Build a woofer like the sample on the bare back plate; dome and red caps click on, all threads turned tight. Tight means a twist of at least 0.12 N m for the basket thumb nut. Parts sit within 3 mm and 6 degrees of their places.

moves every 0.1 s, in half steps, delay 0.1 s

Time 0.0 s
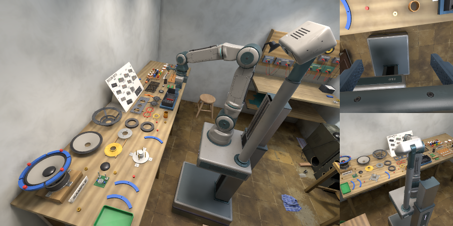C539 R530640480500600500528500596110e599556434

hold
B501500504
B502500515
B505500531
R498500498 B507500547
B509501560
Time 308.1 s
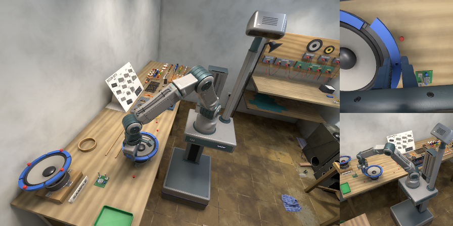C539 R472677372500600500476500403014e541579408

R491524537500500502500
R494520526
R499512512
hold
hold
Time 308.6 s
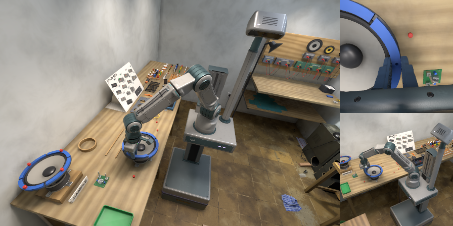C539 R470681377499600500476500403014e539578410

R500500500
hold
R500502500
R500506500
R500510500
R500510500
R500510500
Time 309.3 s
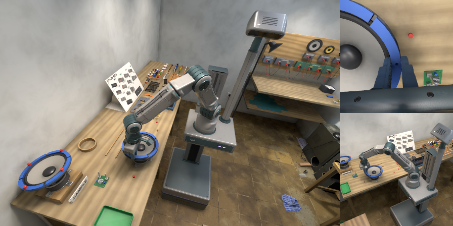C539 R470683377499600500476500403014e539579409

R500510500
R500510500
R500510500
R500508500
hold
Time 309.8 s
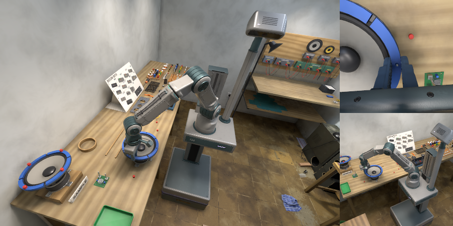C539 R470685377499600500476500403014e538580409

hold
R500502500
R500500500
R500502500
R500504500
hold
hold
R500500500
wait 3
R500500500500500500510
R500500500500500500506
hold
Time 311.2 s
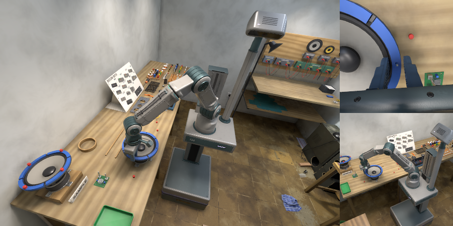C539 R470685377499600500476500403020e538580409

hold
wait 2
R500490498500502500500
R501472492500510500500
R499460484504528504500
R500468476507562511500
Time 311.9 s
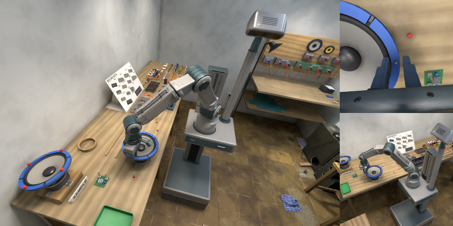C539 R470681376498600501468500405020e540579408

R500486470511590515508
R501498468513604515500
R501512468515600515500e528546424
R503538468515588511500e516562421
R504568472511566507500e502570430
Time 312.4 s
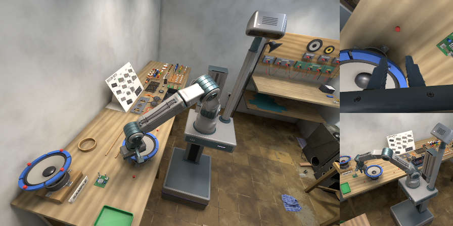C539 R471681368492598516410500457028e547587393

R501594484506536502500
R500598496
R500586502
R500560500
R500530500
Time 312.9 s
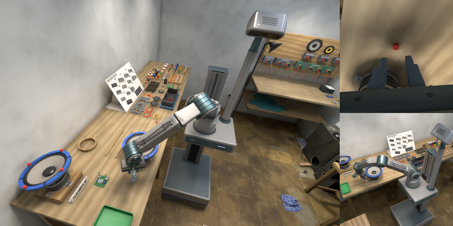C539 R471702366494598520404500472028e543600384

R500508500
hold
hold
R500524506
R497548512
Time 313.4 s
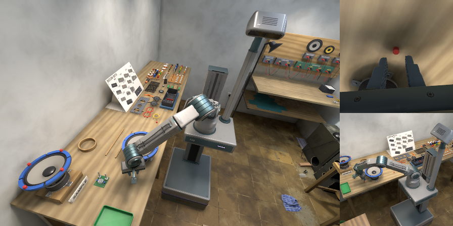C539 R471705366494598520404500472028e543601384

R497556514
R495542508
R500522504
R500508500500502502500
hold
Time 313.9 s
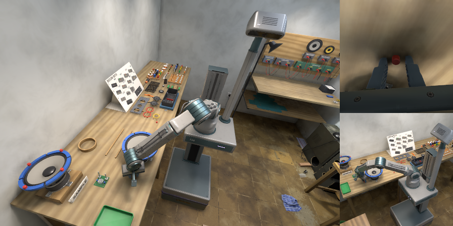C539 R470714368494598520404500472028e540605383

R500500500500500500472
hold
hold
hold
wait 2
R500472500
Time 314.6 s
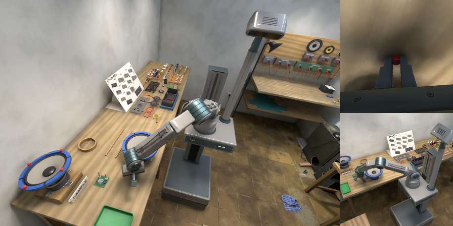C539 R470714368494598520404500472012e540605382

R500444500e519472508
R500414500
R502406500
R500396502
R500398506
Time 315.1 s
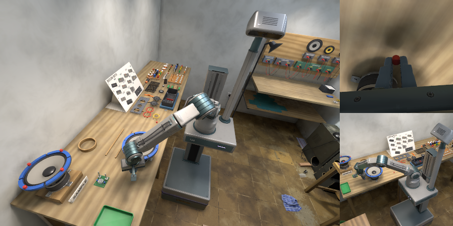C539 R470697368494598520404500472012e545595387

R500406520
R499424536
R498452548
R498478548e509478519
R500496530
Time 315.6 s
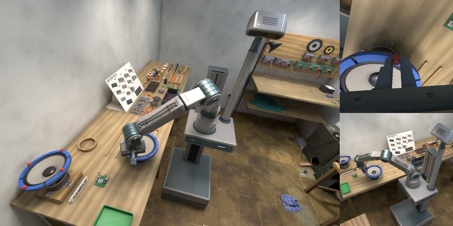C539 R470678376494598519404500472012e548585395

R501500512
hold
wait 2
R500502498
R498508500
R498512500
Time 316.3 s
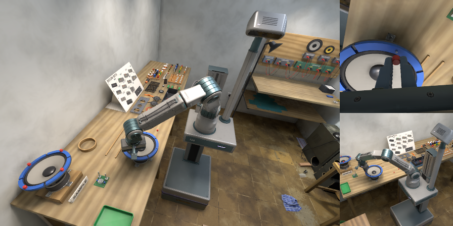C539 R470678378494598520404500472012e548585395

R498514500
R500512500
R500510500
R500506500
R500506500
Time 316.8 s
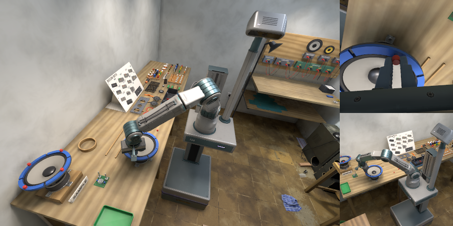C539 R470681378494598520404500472012e548586394

R500506502
R500506502
R500504500
R500504500
R500504500
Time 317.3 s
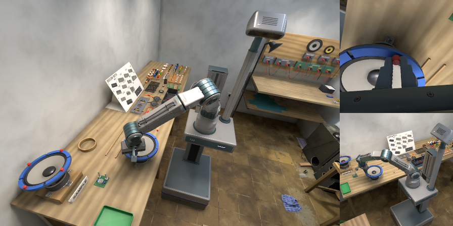C539 R470682378494598520404500472012e547586394

R500504500
R500504500
R500504500
hold
hold
R500504500
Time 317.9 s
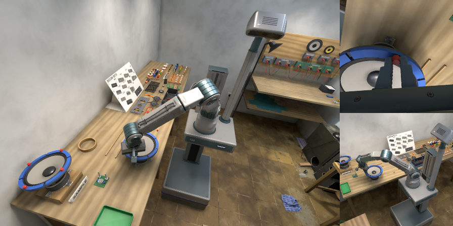C539 R470683378494598520404499472012e547587393

R500508500
R500512500
R500514500
R500518500
R500522500
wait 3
R500512500
R500504500
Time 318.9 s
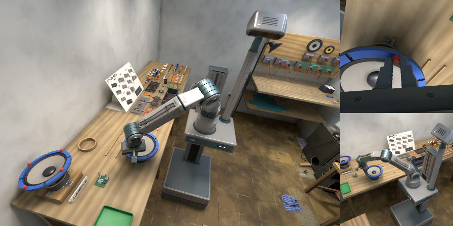C539 R470683378494598520404499472012e547587393

R500500500
R500498500
hold
hold
R500498500500500500510
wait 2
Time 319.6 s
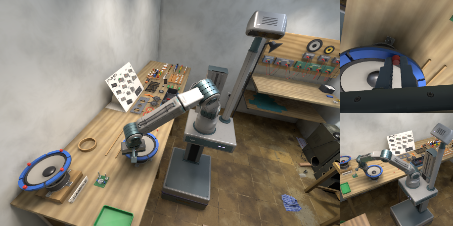C539 R470683378494598520404500472022e547587394

hold
R500498500
R500496500
R503486508
R508472525500502500500
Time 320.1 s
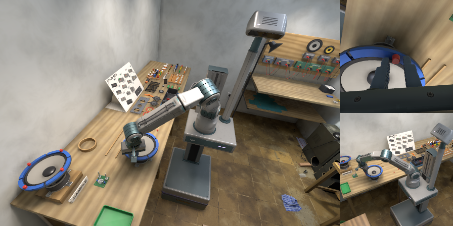C539 R470682379494598520404500472022e547586394

R518468550498506500500
R528478577494510500500
R534492595492512499506e522450552
R536498603492512499500e522454554
R536502603494512500500
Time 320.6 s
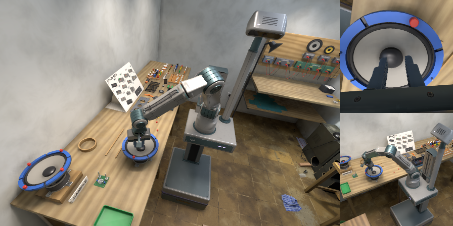C539 R476678398496599515402499480028e552575405

R536502603494514498500
R536500603492514497500
R536502603492512497500
R538506603494512500500
R536514601494512500500
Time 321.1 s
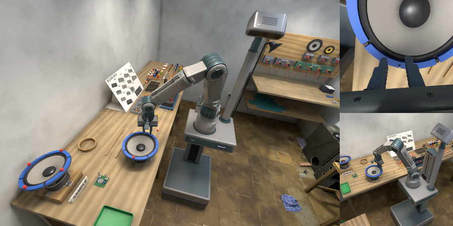C539 R486679424498600509400499491028e555566422

R534528597494512500500e495486540
R532542595494512500500e482496529
R531552591494512500500
R531558587494510500500
R527560582494510500500
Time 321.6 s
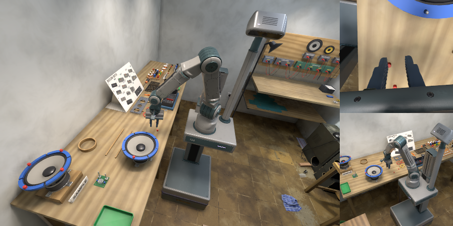C539 R494689447499600503400499501028e550564431

R526562576494510500500
R521560564496510500500
R516554545
R508540523
R505520508
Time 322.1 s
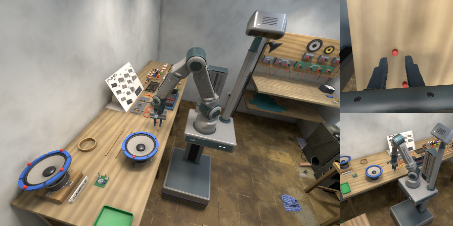C539 R499703461500600500400500507028e537569438

hold
R500498500
hold
hold
hold
R500524498
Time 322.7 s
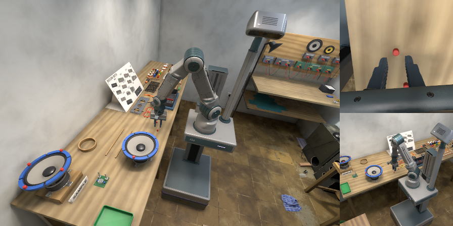C539 R499704461499600500400499507028e537569438

R500548498498500498500
R500556498498500498500e447532510
R498544500
R502524498
hold
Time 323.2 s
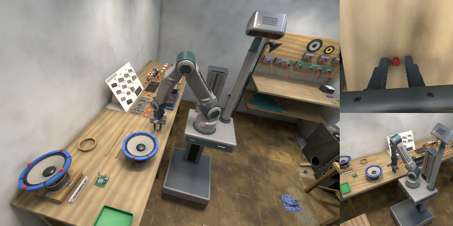C539 R499714461500600500400500507028e527575440

hold
R500500500500500500472
hold
hold
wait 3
R500470498
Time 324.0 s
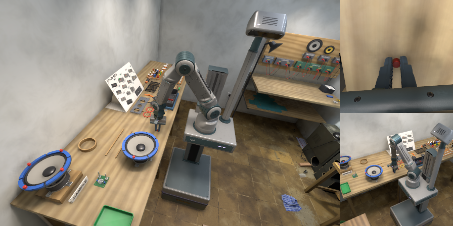C539 R499714461500600500400500507012e527575440

R498438494
R500412474
R502408452
R500416428
R501430410
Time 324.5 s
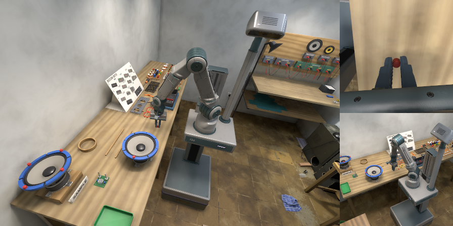C539 R499697454500600500400500507012e547565434

R502440400
R502444398
R502450396e553490486
R501458392e540496479
R501470386
